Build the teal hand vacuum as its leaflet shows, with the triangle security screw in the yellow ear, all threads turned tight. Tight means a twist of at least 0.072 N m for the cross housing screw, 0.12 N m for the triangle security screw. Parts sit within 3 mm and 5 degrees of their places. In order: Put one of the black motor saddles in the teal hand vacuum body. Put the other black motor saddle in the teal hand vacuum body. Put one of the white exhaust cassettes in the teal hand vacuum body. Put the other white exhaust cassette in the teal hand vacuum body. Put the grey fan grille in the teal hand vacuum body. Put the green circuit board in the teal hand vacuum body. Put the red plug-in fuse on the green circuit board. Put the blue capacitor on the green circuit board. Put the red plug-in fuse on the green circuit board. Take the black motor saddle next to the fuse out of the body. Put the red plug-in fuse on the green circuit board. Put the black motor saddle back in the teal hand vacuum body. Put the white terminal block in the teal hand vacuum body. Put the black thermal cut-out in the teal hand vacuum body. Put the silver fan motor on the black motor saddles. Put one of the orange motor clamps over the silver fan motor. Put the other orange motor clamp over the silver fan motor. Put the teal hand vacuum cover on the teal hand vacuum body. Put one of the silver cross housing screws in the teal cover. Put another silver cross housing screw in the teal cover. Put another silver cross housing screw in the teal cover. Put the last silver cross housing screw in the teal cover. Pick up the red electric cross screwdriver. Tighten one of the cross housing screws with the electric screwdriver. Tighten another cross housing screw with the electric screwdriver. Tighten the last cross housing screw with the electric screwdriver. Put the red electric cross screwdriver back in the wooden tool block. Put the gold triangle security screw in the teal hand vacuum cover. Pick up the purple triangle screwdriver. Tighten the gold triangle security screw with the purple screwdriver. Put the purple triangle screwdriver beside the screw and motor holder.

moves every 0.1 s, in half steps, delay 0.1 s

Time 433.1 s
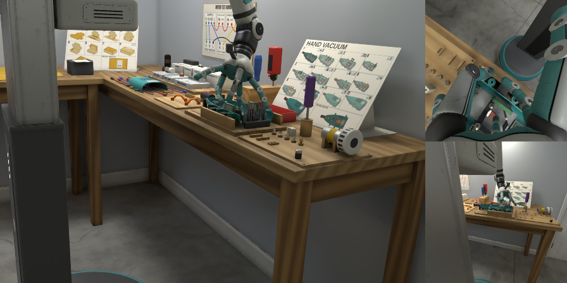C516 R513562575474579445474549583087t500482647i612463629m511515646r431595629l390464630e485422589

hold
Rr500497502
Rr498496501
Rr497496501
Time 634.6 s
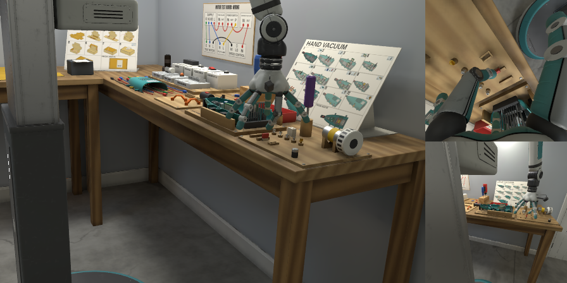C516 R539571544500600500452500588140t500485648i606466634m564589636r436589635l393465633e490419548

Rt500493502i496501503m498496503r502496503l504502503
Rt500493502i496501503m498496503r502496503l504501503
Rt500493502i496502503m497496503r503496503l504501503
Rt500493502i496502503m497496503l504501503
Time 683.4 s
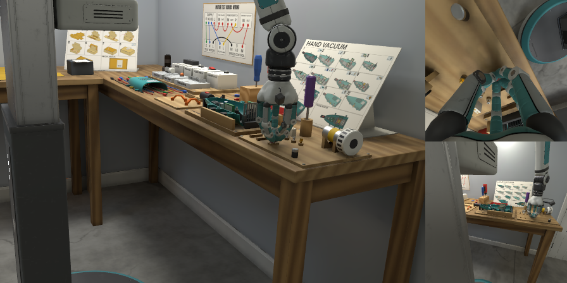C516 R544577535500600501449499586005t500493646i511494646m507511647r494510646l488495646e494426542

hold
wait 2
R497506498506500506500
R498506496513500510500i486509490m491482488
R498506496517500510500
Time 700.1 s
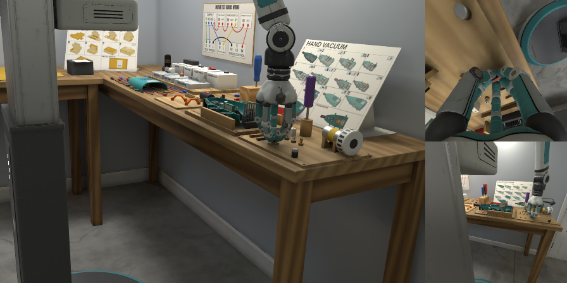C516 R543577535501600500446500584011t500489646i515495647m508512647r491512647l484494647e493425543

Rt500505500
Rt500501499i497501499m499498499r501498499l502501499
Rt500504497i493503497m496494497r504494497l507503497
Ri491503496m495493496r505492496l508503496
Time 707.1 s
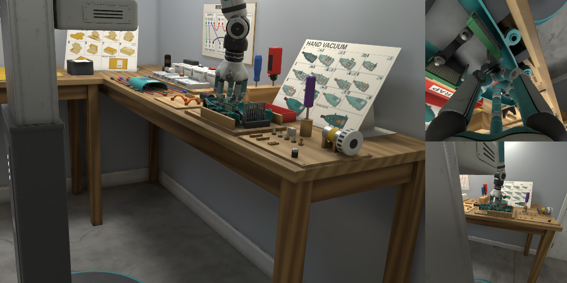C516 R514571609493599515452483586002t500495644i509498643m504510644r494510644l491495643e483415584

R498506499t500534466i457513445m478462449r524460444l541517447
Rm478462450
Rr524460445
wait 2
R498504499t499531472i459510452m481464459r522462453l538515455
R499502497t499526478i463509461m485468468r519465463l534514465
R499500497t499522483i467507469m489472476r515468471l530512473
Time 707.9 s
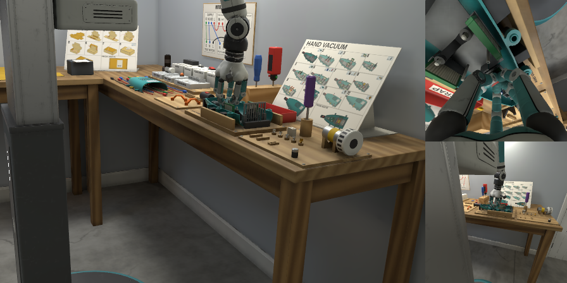C516 R514571609493599515452483586002t500495644i509499643m504509644r494510644l491495643e483415584

R498498499t499518487i471506474m492476482r511472477l525511478
R498498499t499516489i473506477m494478485r510474480l523510481
R499498497t499515490i474506479m495480487r508475482l522510483
R499494497t499515490i478506484m496481488r508476483l520510484
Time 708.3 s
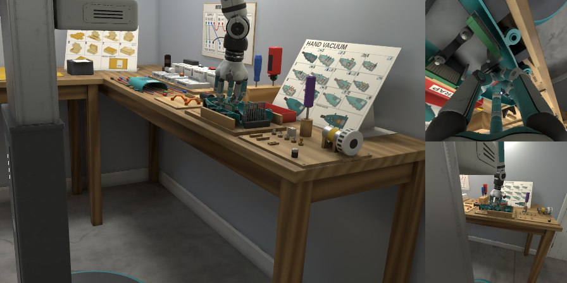C516 R514571609493599515452483586003t500494645i510498643m505509644r494510645l490494644e482415584

R499492497t499513492i482505488m498484491r505479487l517509488
R498490499t499509495i486504492m502488495r502483491l512507492
R498488499t499509495i487504492m502488495r501483491
R499486497t499509494m502489495
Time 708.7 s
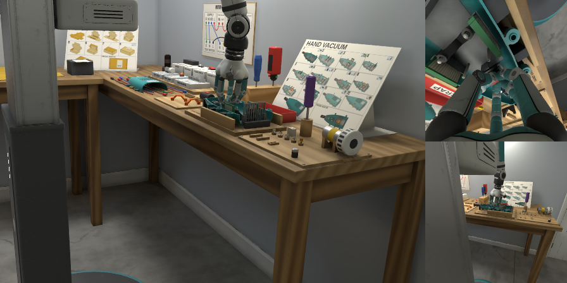C516 R514569609492599515452483586004t500493646i511497645m506509645r494510645l490494645e481414583

R499486497t499510494
R498490496
R497496498t500511493m500490495r501485492
hold
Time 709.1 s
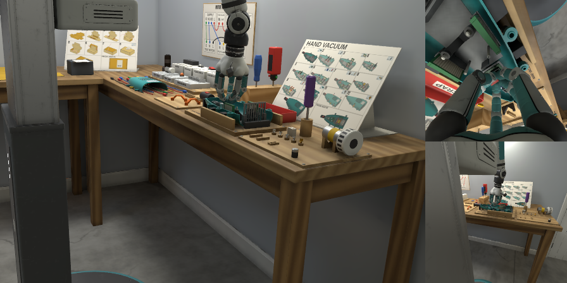C516 R514567609493599515452483586005t500493646i511496645m508509645r494510645l490493645e481412583

Rl512507492
hold
hold
R499478497t500509494i489504493m499492496r500487493l510507493
R501458494t500508495i490503494m500494497r500488494l508506494
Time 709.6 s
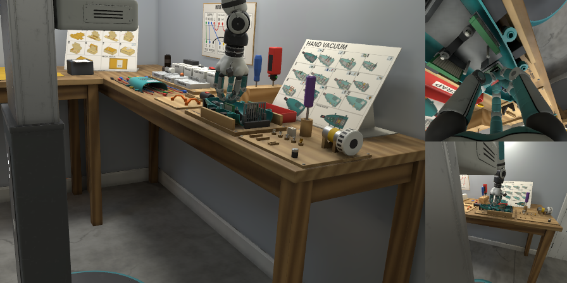C516 R514566609492599515452483586005t500493646i511497645m508509645r494510645l489494645e480411582

R506448478500500500500t500507496i491503495m500494498r500489495l507506495
R515448457497500501500i492503495m500495498
R524458435496500500500r500490495l507505496
R530472417496502500500m499495497
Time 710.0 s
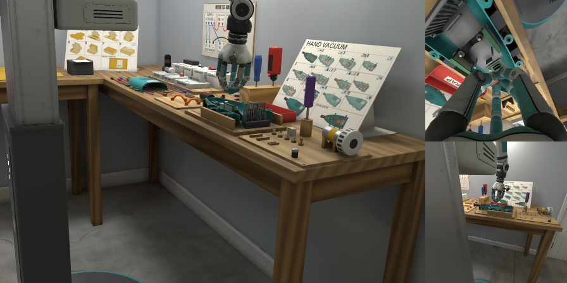C516 R518555601493599514452485586006t500493646i511496645m508509645r493511645l489494645e475404576

R532484409496502500500i491503495r501489495
R534492406494500499500m498494497l508506495
R534500406494500499500t500508495i490503493m497493496r502487493l509506494
R532508407494502499500i489503493l510506494
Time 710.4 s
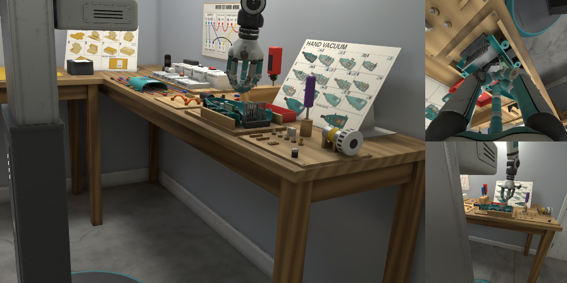C516 R525554581493599510453488587006t500493646i511496645m508509645r493511645l489494645e478404565

R532512409494502499500
R532516409494502499500
R532520409493502496500i490503494
R531524411493502496500l509506494
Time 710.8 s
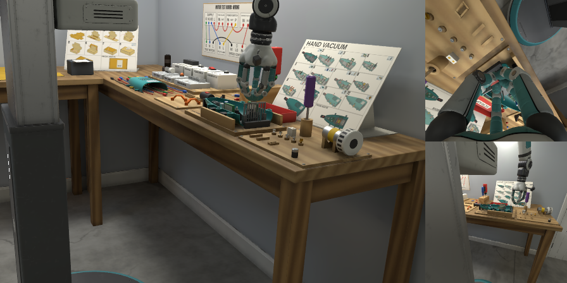C516 R532557561495600506454492588005t500493645i511496645m508509645r493511645l489494645e482408556

R532528414494502499500
R528534416494500499500
R525540426495500497500
R522540438495502497500m496494496
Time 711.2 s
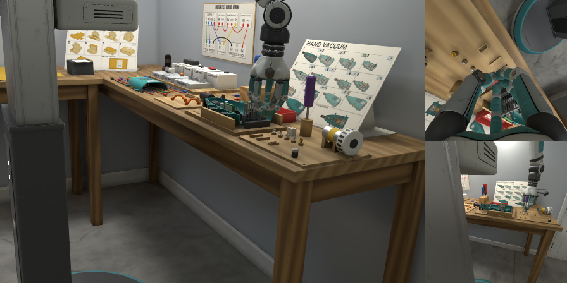C516 R539565543496600503455495589005t500493645i511496645m508509645r493511645l489494645e488416547

R517540454
R510540469m496494497
R504536482498500499500t500506496i492502495m498496498r501488494l507505495
R501526491t500505497i494502497m499498499r501490496l505505497
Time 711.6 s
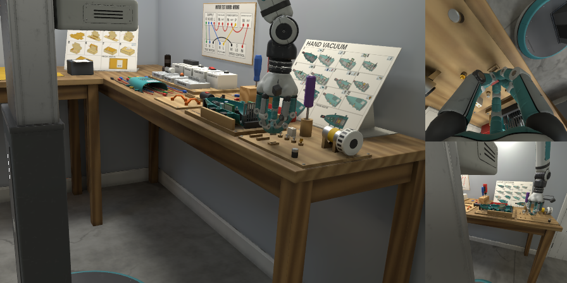C516 R542574535496600501455497589005t500493645i511497645m508510645r493511645l489494645e493424542

R499512497498500499500
hold
R497498501r501490495
Ri493502496m498497498
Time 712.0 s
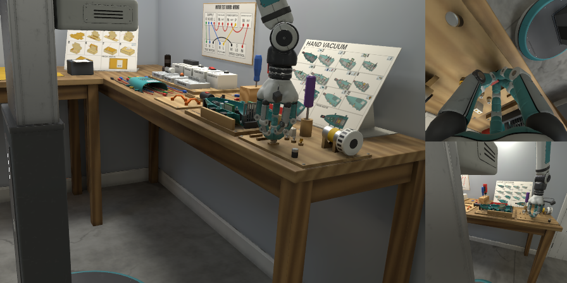C516 R542576534496600501455498589006t500493645i512497645m508510645r493511646l488493645e493425542

Rl506505496
Rt500506497r502489494
Ri492502496m498496498l507505496
R498498503
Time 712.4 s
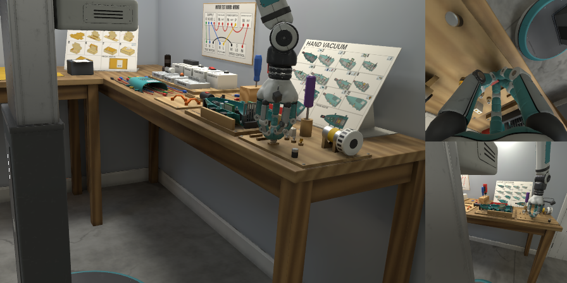C516 R542576534496600501455498589006t500493646i511497645m508510645r493511646l489493645e493425542

Rm497496498
Rt500506496i492502495l507505495
Rt500507496i491503495r503488493l508505495
hold
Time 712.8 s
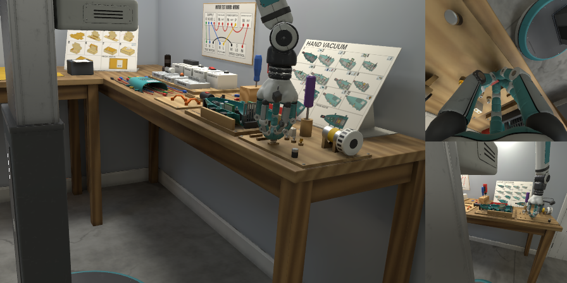C516 R542576535496600501455498589006t500493646i511497645m508510645r493511646l489494645e494425543

R496500500m497496497
R496504500
R498506499
R500504500498500499500
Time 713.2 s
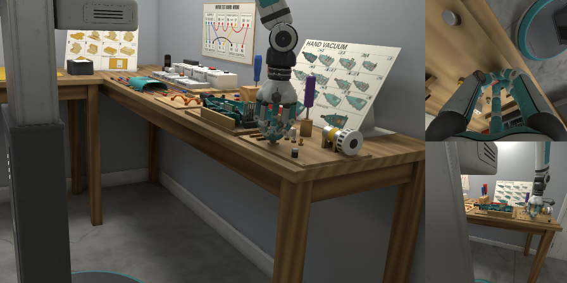C516 R542577535497600501455498589006t500493646i511497645m508510645r493511645l489494645e494426542

R497504501r503487493l508506495
R497506501t500508495i490503494m496494496l509506494
Rm495494496
hold
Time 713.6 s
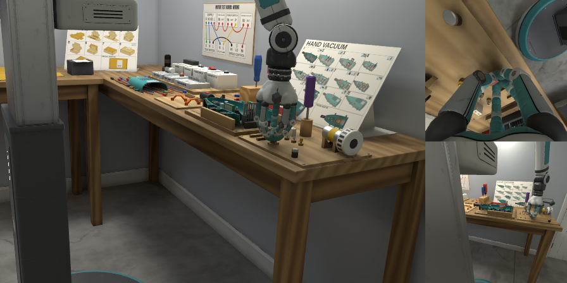C516 R542577535497600500455499589005t500494645i511497645m508510645r493511645l489494645e494426543

Rm495495497
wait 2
Rt500505497i502498500m497496497r501492496
hold
Ri502498500
Ri502499500m496496498
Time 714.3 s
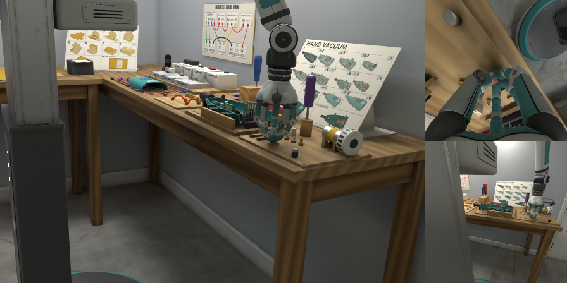C516 R542577535497600500455499589005t500493646i514496645m508510645r493511645l489494645e494426543

Ri503499500
Rm497497498r501495498
hold
hold
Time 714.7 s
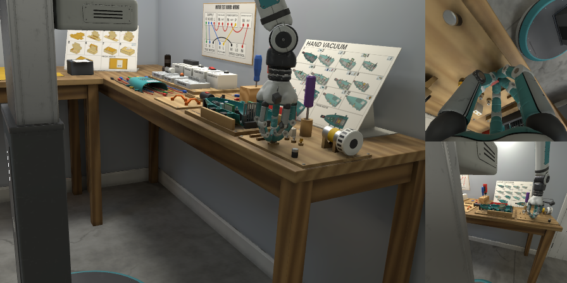C516 R542577535497600500455499589006t500494645i516495645m508510645r493511645l489494644e494426543

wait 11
Ri502499500
hold
Ri502499500r500497499
Ri503499500
hold
Rr501496498
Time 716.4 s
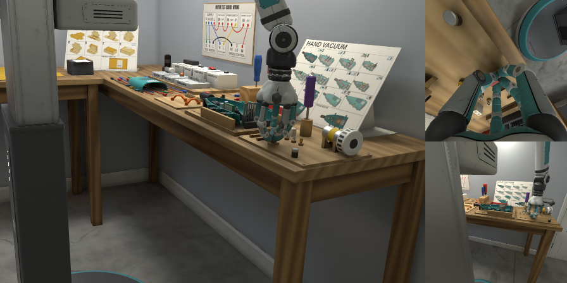C516 R542577535497600500455499589006t500494645i519494645m508510645r493512645l489494644e494426543

Ri503499500m498497498
hold
hold
R496502500
R496498500
